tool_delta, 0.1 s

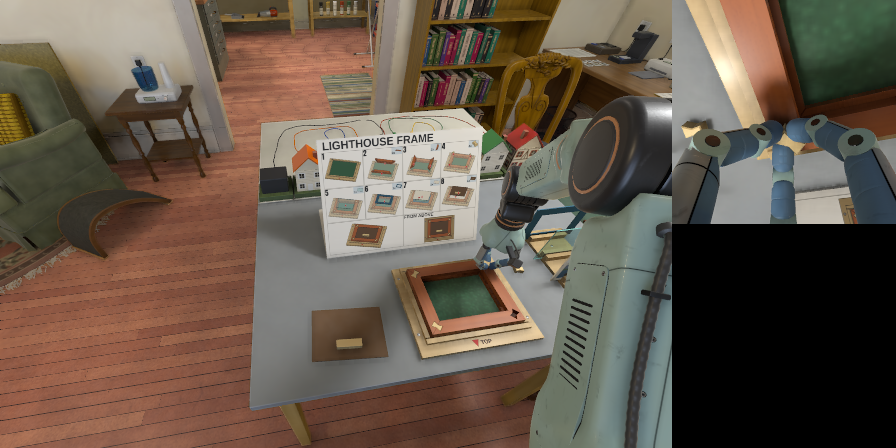R 396 614 452, 6 100 -2, -80 6 60, 5, tips 0 -9 145, 10 5 145, -10 5 145. Base. Camera 659, 0 72 70, 100 0 0

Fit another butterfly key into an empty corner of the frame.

R500500502500500500495t500499500i501501500m499501500 B500500500
